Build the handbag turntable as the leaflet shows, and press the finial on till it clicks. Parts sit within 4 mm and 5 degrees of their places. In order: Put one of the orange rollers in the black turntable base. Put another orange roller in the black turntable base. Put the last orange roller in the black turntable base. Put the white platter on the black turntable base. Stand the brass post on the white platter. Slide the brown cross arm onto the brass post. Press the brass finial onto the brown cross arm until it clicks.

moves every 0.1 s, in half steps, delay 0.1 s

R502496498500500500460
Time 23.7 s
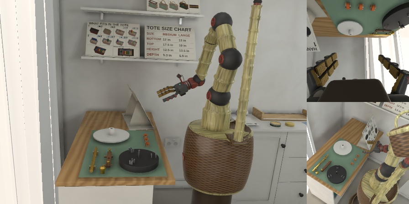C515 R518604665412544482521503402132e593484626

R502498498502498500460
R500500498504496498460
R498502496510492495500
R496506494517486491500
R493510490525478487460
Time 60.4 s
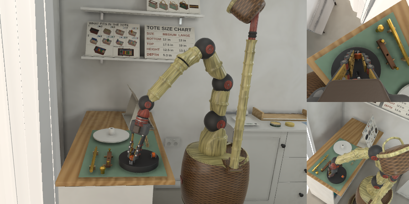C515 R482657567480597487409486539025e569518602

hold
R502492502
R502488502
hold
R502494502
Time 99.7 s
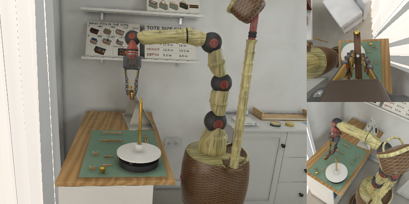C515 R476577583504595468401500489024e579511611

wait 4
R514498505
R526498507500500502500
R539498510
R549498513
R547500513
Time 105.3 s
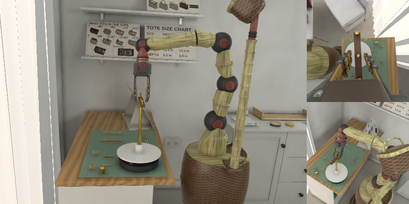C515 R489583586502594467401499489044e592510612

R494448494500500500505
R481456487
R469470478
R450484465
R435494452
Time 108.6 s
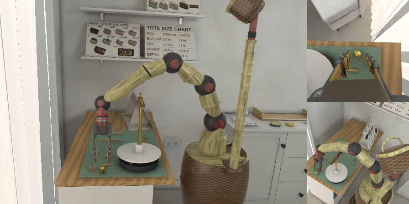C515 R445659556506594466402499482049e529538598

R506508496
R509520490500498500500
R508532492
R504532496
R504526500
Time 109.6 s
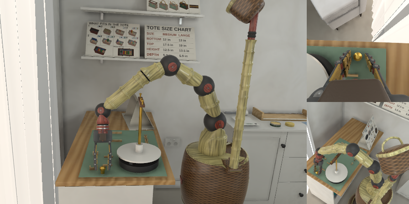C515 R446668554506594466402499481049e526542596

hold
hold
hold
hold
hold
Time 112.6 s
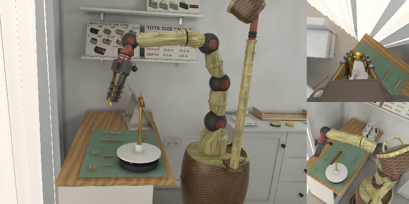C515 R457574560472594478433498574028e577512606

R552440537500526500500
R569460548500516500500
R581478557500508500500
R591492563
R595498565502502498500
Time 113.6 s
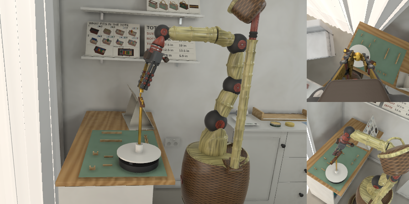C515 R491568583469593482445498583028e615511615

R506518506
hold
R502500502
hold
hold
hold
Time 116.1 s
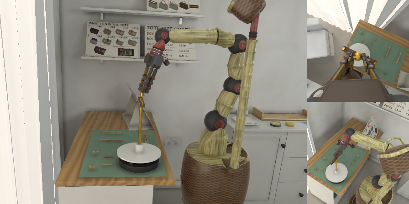C515 R491571584469593482445498583028e615512615

R496504508
R496504508498500498500
R498504508
R500506506
R502508502
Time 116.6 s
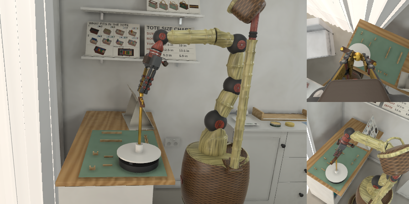C515 R490573585470594481445499583028e614511614

R502506502
R502506502
R502508504
R502510504
R504508502
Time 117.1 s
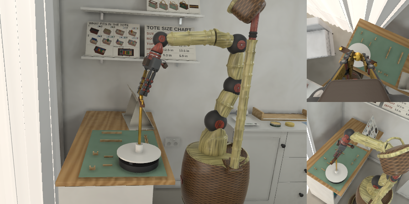C515 R490576585470594481445499583028e614511614

R504508502
R502508502
R502510504
R502508504
R502508502
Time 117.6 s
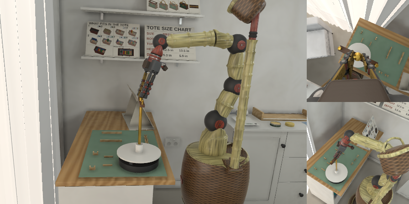C515 R490579585470593481445499583028e614512614

R502508502
hold
hold
hold
R502502502
R502496502
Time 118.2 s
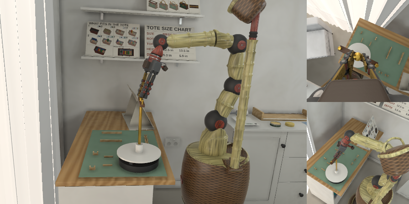C515 R490579585470593481445499583028e614512614

R502492500
R504488500
R504488502
hold
hold
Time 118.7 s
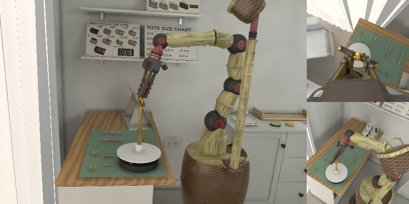C515 R490578585470594481445499583028e614512614

hold
hold
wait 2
R504500504
R502504504
R502502502
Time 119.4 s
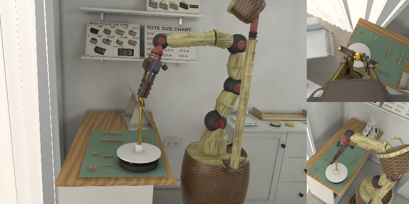C515 R490579585470594481445499583028e614512614

hold
hold
hold
R502496504500500500532
hold
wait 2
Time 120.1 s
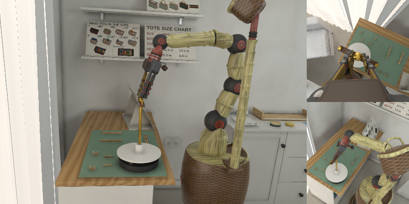C515 R490579585470594481445499583029e614512614

R504498502
hold
hold
hold
hold
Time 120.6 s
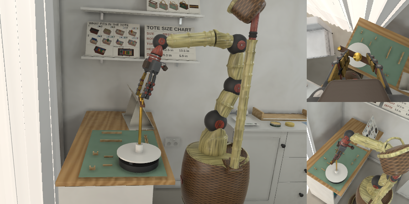C515 R490579585470594481445499583060e614512614

R502496502
hold
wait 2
R504482504
R506464504
R508440504
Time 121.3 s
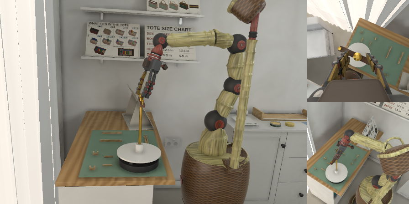C515 R490577585470594481445499583060e614512614

R512424507
R514412509
R517410511
R515422511
R514442509
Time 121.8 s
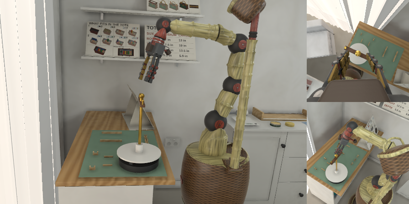C515 R493554587470594481445499583060e616511614

R508466506
R504484504
R502494504
hold
hold
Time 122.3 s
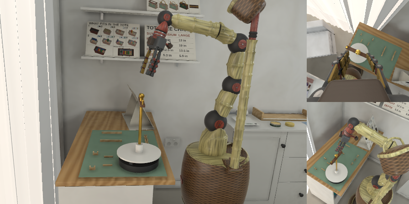C515 R494550588470594481445499583060e615511614

hold
hold
hold
hold
hold
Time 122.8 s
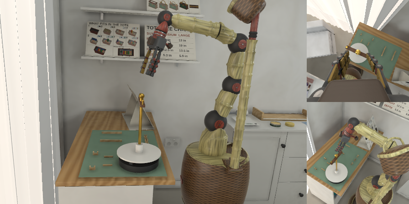C515 R494550588470594481445499583060e615511614

done
